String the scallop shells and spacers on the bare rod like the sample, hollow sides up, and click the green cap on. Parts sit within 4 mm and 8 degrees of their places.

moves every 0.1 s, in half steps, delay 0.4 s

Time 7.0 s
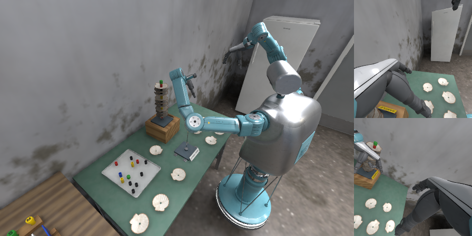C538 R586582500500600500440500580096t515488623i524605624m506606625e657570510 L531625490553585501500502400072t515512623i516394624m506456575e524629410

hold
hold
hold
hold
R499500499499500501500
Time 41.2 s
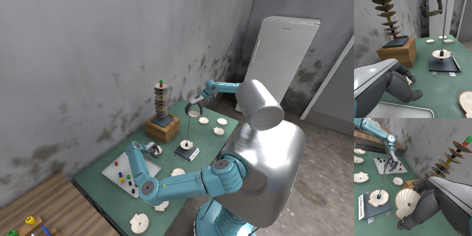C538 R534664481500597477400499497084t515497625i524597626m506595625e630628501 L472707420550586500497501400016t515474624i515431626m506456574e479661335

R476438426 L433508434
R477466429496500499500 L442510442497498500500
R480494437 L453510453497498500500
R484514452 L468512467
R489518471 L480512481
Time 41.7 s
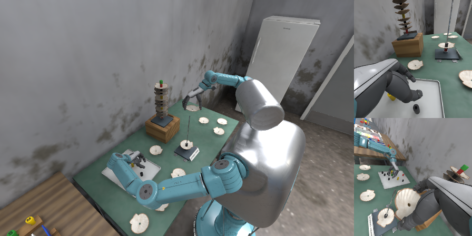C538 R527642464501596471400500496084t515497624i524597626m507595625e619616499 L452708402550586502503501400016t515474624i515431626m506456574e478657330

R494514486 L490510490
R497506494499500501500
hold
L500500500
hold
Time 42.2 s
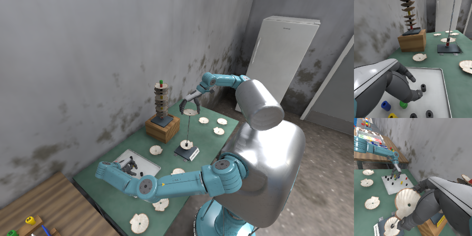C538 R523641451502595470400501496084t515497624i524597626m507595625e610613497 L443711393550586502504500400016t515474624i515431626m506456574e477655335

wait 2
R500506500 L502504507
R500510500 L506512514
R500514500 L512526519
R500516500 L518536522
R500518500 L522540518
R500520500 L522536509
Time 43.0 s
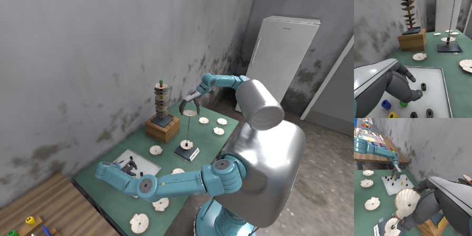C538 R522642450501595469400500496084t515497624i524597626m507595625e610614497 L442712393550586502504500400016t515474624i515431626m506456574e477656336

R500526500 L519532504
R500538500 L513524501t500498500i500504500
R500560500 L510516501t500495500i500506500
R500578500e506532505 L504510501i500506500
R500592500e504534504 L503506500t500496500i501506500
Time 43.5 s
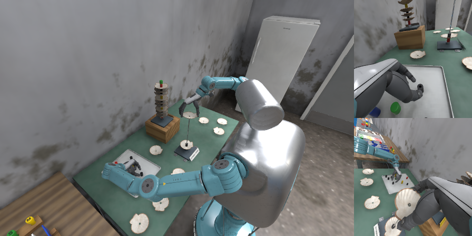C538 R523647450501595469400500496084t515497624i524597626m507595625e610616498 L447720397550586502504500400016t515474624i515431626m506456574e479660338

R500598500 Lt500496500i501506500
R500600500 Li501506500
R501602501 Lt500499500i500504499
R501600501 Lt501494498i501508497m500500499
R500598500e496544496 Lt501488496i502511495m500500497
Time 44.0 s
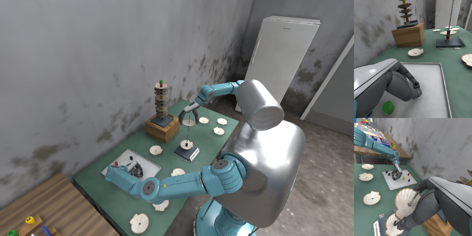C538 R522663450501595469400500496084t515497624i524597626m507595625e611623499 L449724397550586502504500400008t516470624i515438626m506456574e480662337

R500588500 Lt501486496i502512496
R500576500 Lt501486496m500500497
R500562500 Li501512496m500500497
R501550499t502509501i500494501m499498500 Lm500500497
R500532500t501503500i500498500m500499500 Li502513495m500500497
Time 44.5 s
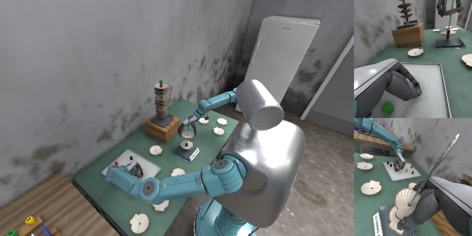C538 R523687451501595469400500496084t515497624i524597626m507595625e611636498 L449724397550587502504500400006t515469624i516442625m506456573e480662337

R500518500t500499500i500501500m500501500
R500508500t499499500i500501500m500502500 Lm500500497
Rt499498500i500502500m500503500
Rt500498500i500502500m500503500
Rt500495500m500507500 Lt503487496i502512496m500500497
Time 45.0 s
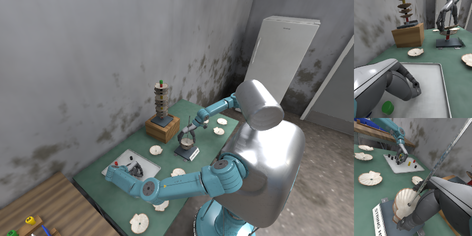C538 R523705450501595469400500496085t515497624i524597625m506595625e611644497 L449724397550587502504500400004t515468624i516441625m506456569e480663336

Rt500494499i500504500m500509500
Ri500504499
Ri500504499
Rm500501500
R499496501 L500494500
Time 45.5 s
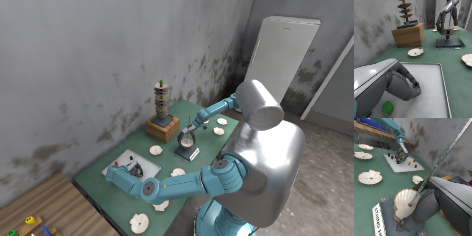C538 R523706450501595469400500496093t515492624i524601625m506599625e610645497 L449724397550586502504500400004t515468624i516442625m506456565e480663336

R499488504 L501484501
R503476511 L506466505
R509462520 L517444514
R518454531501496501500 L532426524e493474452
R528458543501492501500 L548418534500502500500e492470459
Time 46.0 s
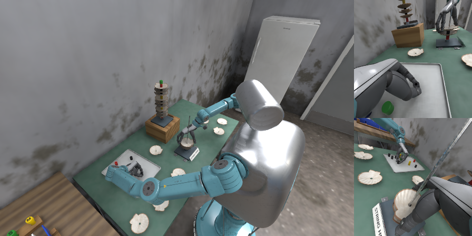C538 R522706451501595469400500496096t515488623i524603625m507606625e610645497 L449724397550586502504500400004t516468624i516441625m506456563e480662336

R541472550503488500500 L557416542501504499500e493472472
R554488556504482501500 L561420546501506499500
R564500560504476501500 L562422548500506500500
R570508560504470504500 L565424550500506500500
R571514559504468504500 L565426550501506499500
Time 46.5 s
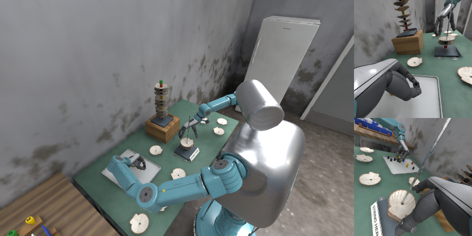C538 R526697457501595470400499494096t515488623i524603625m507607625e617639499 L456709402550587501503499400004t516468624i516441625m506456563e478657327

R573520560506468503500e555502497 L567426552501506499500
R574522559506468503500e551500496 L567426552501506499500
R574522556506470503500 L565428550500506500500
R575522554506470503500 L567428552500506500500e491472541
R575520554507468504500 L567428552500506500500
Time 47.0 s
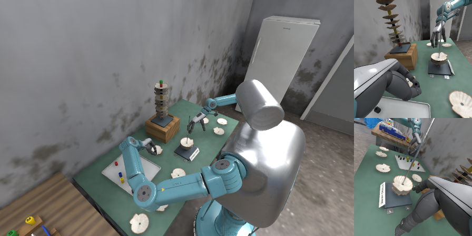C538 R543697472505597475404497472096t515488623i524603625m507607625e633639500 L472688414550587499498500400004t516468624i516441625m506456563e476652327

R575520554507468504500 L567428552501504499500
R575520554506468503500 L567428549501504499500
R577518556506468503500 L565426550501506499500
R577518556506470503500 L567426552500506500500
R575518554506474503500 L567430552500506500500
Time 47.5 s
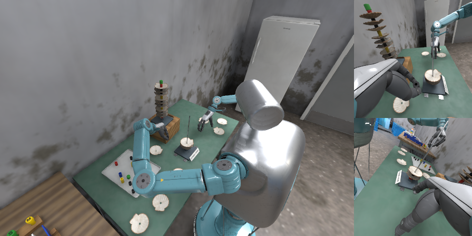C538 R563702487508598482416497447096t515488623i524603625m507607625e646639498 L490669427549587496493500400004t516468624i516441625m506456563e474646337

R571516550506478503500 L567432549e511456565
R564516543504486501500 L562440545e513456559
R549518535 L554454539501502499500
R535518527501498499500 L542474531
R520516516 L528492523
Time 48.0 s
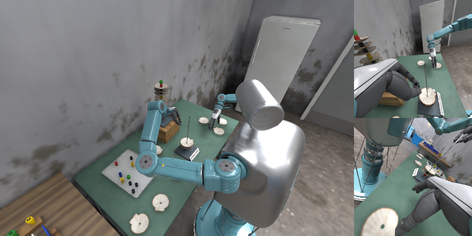C538 R584707501508599489433497426096t515488623i524603625m507607625e653640496 L508650440549587494488500401004t516468624i516441625m506456563e475637354

R510510507 L516502512
hold
hold
hold
hold
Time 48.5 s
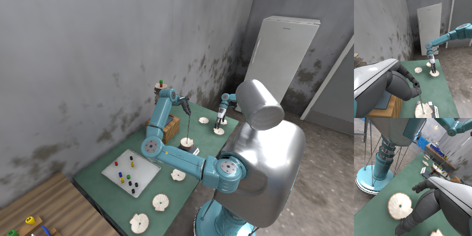C538 R596712510508599491438498422096t515488623i524603625m507607625e655640495 L521640450550587493486500401004t516468624i516441625m506456563e479630366

hold
R497506494 L500506500
R494514489 L497510500503500500500
R491528483 L497514500
R491540480e489508503 L499516499
R495544485 L500518500
R498542490 L500520500
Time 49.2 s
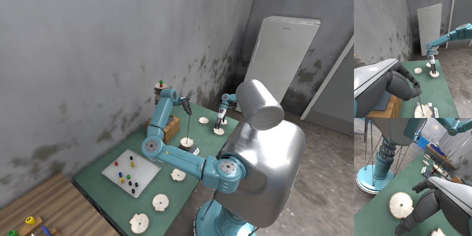C538 R596712510508599491438498422096t515488623i524603625m507607625e655640495 L522640450550586494486501401004t516468624i516441625m506456563e479631366

R503536494 L500528500
R503528497t500503501i500498500m500497500 L500538500
R501518499t500508501i500492500m500491500 L500558500
R500510500t500511501i500490500m500488500 L500578500
R500506500t500512500i500492499m500488500 L500592500e501546482
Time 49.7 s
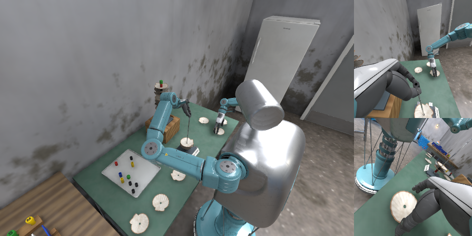C538 R594722506509599491438499422096t515488623i524603625m507607625e653643495 L522645450550586495486502401004t516468624i516441626m506456563e478634365

Rt501502501i500503500m500499501 L500598500e502546483
Rt501506502i500500501m500500501 L500600500e507548484
Rt501510502i499494502m500498501 L500600500e511550486
Rt500512502i499491502m499496501 L500598500e512548487
Rt500512501i499490501m499494500 L500598500e512548490
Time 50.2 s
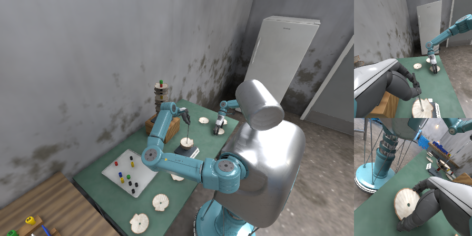C538 R594726505508599491438498422086t515495624i524596625m507597625e652645495 L522662450550587495486502401004t516468624i516441626m506456563e478643362

L500588500e512542493
R501504501m500495500 L500578500e514536494
L500560500e513526495
L500548500t502491498i501510497
L500532500t501497499i500503499
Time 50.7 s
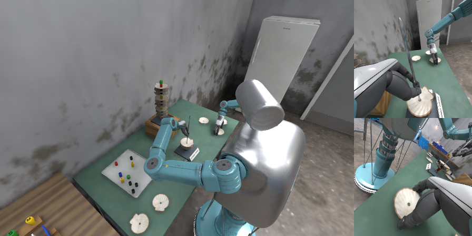C538 R594726505508599491438498422085t515498625i524598626m506597625e652645495 L522688450550586495486502401004t516467624i516441626m506456563e481656359

L500520500t500501500i500499500
L500508500t500501500i500499500
Lt500502500i500499500
Lt500502500i500498500
Lt500506500i500493499m500500502
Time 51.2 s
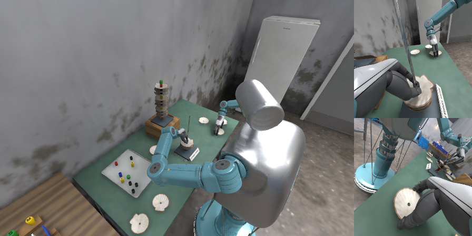C538 R594726505508599491438498422084t515498625i524597625m507596625e652645495 L522703450550586495486502401005t516468624i516440626m506456563e484663358

Lm500502504
Lt499503500i499495500m500501507
Lm500500506
Lm500500506
R501498501 L499498501m500500502
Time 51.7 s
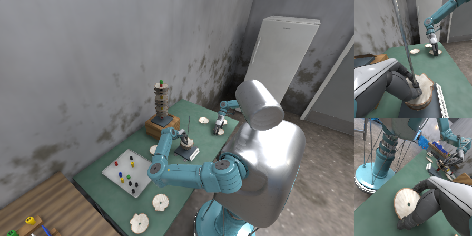C538 R594726505508599491438498422084t515498625i524597625m507596625e652645495 L522704450550587495486502401010t516471624i516437626m506456563e484663358

R500486500 L493492502m500500502
R494466495 L482484499m500500502
R484442488 L466478495
R472424480499504499500 L449482487500498500500m500499502
R462416470497510497500 L433492478500494500500
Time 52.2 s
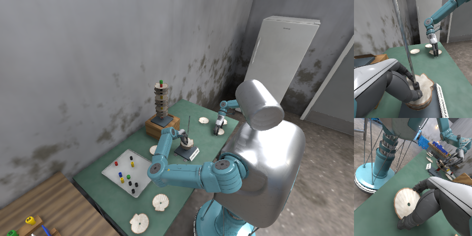C538 R594726505508599491438498422084t515498625i524597625m507596625e652645495 L522704450550587495486502401015t515474624i515431626m506457572e484663358

R452414463497516497500 L423502471500488500500
R448414459496520499500 L420508466500482500500
R446416458494524497500e500476503 L420510463499478499500
R443420458494526497500e496476504 L420512460500476500500
R442420457494526497500 L419512457500476500500
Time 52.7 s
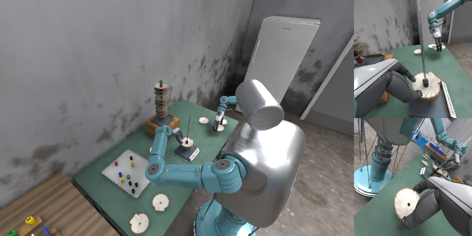C538 R590713502509599491436498423084t515498625i524597625m506595625e655640495 L513700449550587495487502401015t515474624i515431626m506457574e482661355

R443422455494526497500 L421512456500476500500e491490451
R443422455494526497500 L421510456499474501500
R442422457494526497500 L424510456497474500500
R441422455494528497500 L424510456499474499500
R441424455494528497500 L422510454500476500500
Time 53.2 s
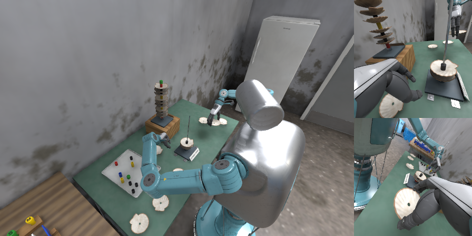C538 R576691491509599486422498437084t515498625i524597625m506595625e655634496 L492702440550586504505502400016t515474624i515431626m507456574e479661342

R442422454494526497500 L422506454499476501500
R442422454494526497500 L422506454499476501500
R441424455494526497500e449460507 L422506454500474500500
R439426454494528497500e444456505 L424506453500474500500
R439428451494526497500t499511501i500491502m500497500 L425504451500476500500
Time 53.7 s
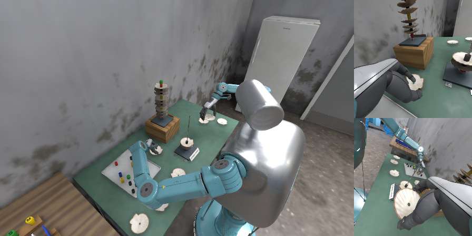C538 R559668478507597479408498460084t515498625i524597625m506595625e647630498 L469705428548586516530501405016t515474624i515431626m507456574e478658330

R436432451494526497500 L425506451500478500500
R435442450496522499500 L429508456499480501500
R432454447496516499500 L434508460499486501500
R438476450497510500500e432468485 L442510465500492500500e495494511
R446500458499506501500t502511501i499491501 L454512473500496500500
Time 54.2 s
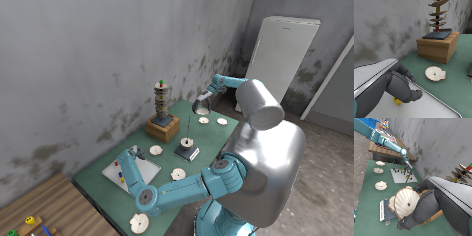C538 R543648466504596473402499483084t514498625i524597625m506595625e633620500 L448706416543586526551501414016t515474624i515431626m507456574e479657324

R462516470500504500500 L468512481
R475518482 L481510491
R488514492 L490508496
hold
hold
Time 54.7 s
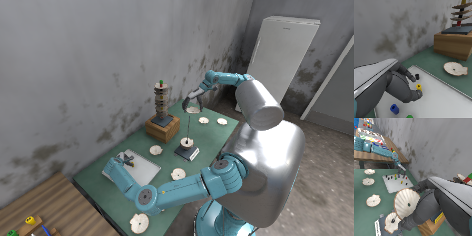C538 R526639453501595470400500496084t513497624i524597626m507595625e614611497 L431709406540586530560500420016t515474624i515431626m507456574e478656325

hold
hold
hold
R500502500 L499504507
R499508499 L498512514
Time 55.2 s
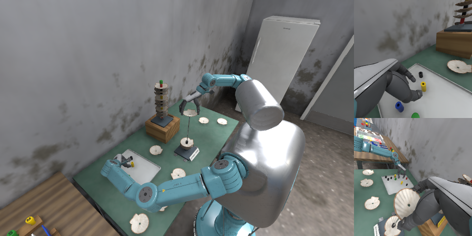C538 R523642451501595470400500497084t514497624i524597626m507595625e611612497 L429710405540587530560500420016t515474624i515431626m507456574e478657327

R499512501 L501524523
R500516500t502512501i499491501m500498500 L502536527
R500518500 L508540524
R500520500 L512538519
R500528500 L512530514
R500542500 L510524510t500498500i500504499
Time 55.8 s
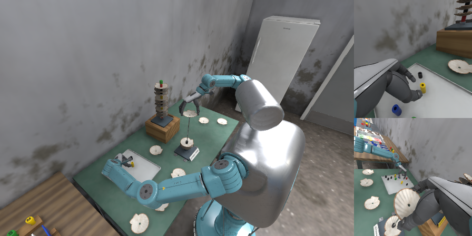C538 R522644451501595470400500497084t514497624i524597626m507595625e611612497 L429714408540587530560500420016t515474624i515431626m507456574e478658331

R500566500 L507516507t500496500i500506499
R500586500e503534506 L504510504i500506500
R501598501e507540507 L501504501t500496500
R500602500e502546504 Lt500497500i500504500
R500606500e500550503 Lt500497500i501505500
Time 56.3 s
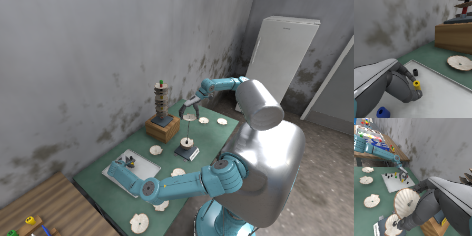C538 R522650451501595470400500497084t515497624i524597626m507595625e611616498 L431721412540587530560500420015t515474624i515432626m507456574e480662336

R500606500e497550500 Lt500497500i501506500
R500596500e499546499 Li501504499m500500499
R500584500e497542497 Lt501492498i501508497m500500497
R500570500e497534497 Lt502487496i502511495
R501556499t500509501i499493501 Lm500500497
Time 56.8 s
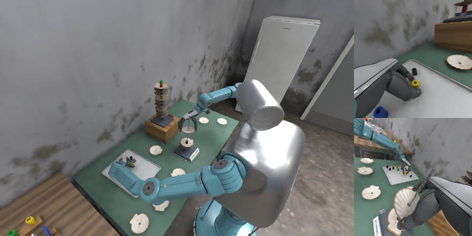C538 R522679451502595470400501496084t515497624i524597626m507595625e611627499 L432723413540587530560500420007t515469624i516439626m507456574e480663337

R500534500t500503500i500498500m500499500 Lt502486496i502512496m500500497
R500520500t500499500i500501500m500501500 Lm500500497
R500510500t500499500i500501500m500502500 Lm500500497
Rt500498500i500502500m500502500 Lm500500497
Rt500498500i500502500m500503500
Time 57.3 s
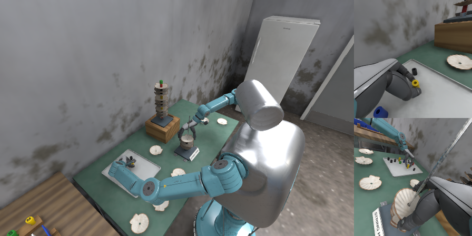C538 R523698451502595470400501497084t515497624i524597626m506595625e610638498 L432723413540587530560500420004t515468624i516441625m507456571e480663336

Rt500495500i500503500m500507500 Lm500500497
Rt500493499i500505499m500509500
Ri500505499 Lm500500497
hold
hold
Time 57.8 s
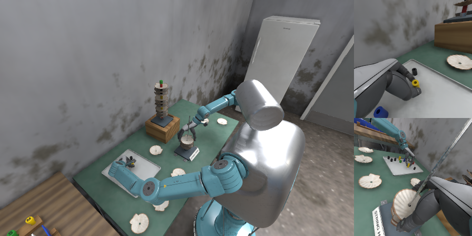C538 R523700451501595470400500497091t515493624i524600625m507598625e610639498 L432723413540587530560500420004t515467624i516441625m507456567e480663336

R499492504 L501490501
R500484511t501500500 L504476501
R504476525 L514454505
R508474541 L529438510500502500500
R513476562500502500500 L546426518500506500500
R519486576501506501500 L559422525499512499500e490464466
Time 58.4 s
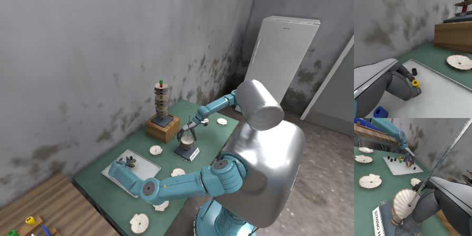C538 R522699451501595470400500496096t515487623i524606624m507606625e610639498 L432722413540587530560500420004t515467624i516441625m507456564e480663336

R525496584503508500500 L567422530499518499500e489464479
R530502585506512500500 L572426532501520499500e490470490
R531506584506514500500 L573430533501522499500
R535510582506514500500 L573430533500524500500
R538514582507514498500e544498500 L575432534500524500500
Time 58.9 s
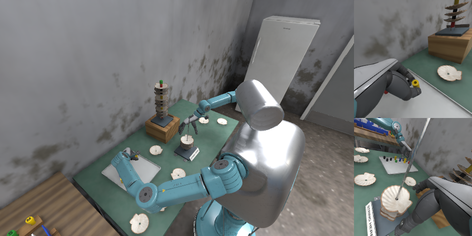C538 R525694461501595470400500498096t515487623i524606624m507606625e618636500 L439708416540587529558500419004t515467624i516441625m507456564e478656326

R541514579507514498500e541492500 L576434536501524499500
R541514577506514500500 L575434534500524497500
R542516578506514500500 L576434536499524499500
R545516578507514498500 L576432536500524500500
R546518576507514498500 L577432534501524499500
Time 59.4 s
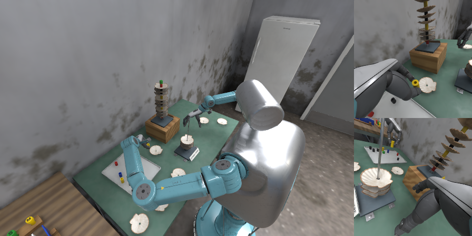C538 R534696485498597475401500510096t515487623i524606624m507606625e630635500 L460687424545587520540500408004t515467624i516441625m507456564e476649326

R546518574506514500500 L575432534501524499500
R548518572506512500500 L575434537500524500500
R550518572507512498500 L576434536500524500500e499468557
R552518573507514498500 L576434536500524500500e502464559
R553520569506514500500 L575434534500524500500
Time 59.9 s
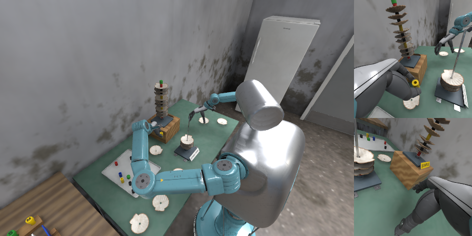C538 R546700506496598481403500523096t515487623i524606624m507606625e641635499 L481670433549587509519500402004t515467624i516441625m507456564e474645335

R552522568506512500500 L576434536500522497500t503487496m500499499
R550524564504510498500 L575436534501518499500
R546522557503506500500 L573442533500512500500
R535522544 L563456529500506500500
R527520533e497502500 L552470524500504500500
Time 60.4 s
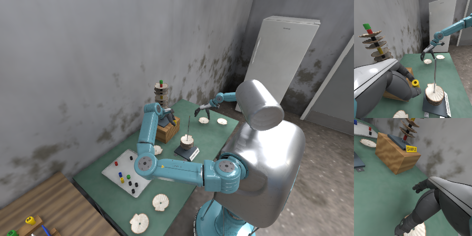C538 R560705525494599487406499534096t515487623i524606624m507606625e649636497 L501652441549587498497500400004t515467624i516441625m507456564e474637351

R516516521501502499500 L536488517
R509512514 L523500511
hold
hold
hold
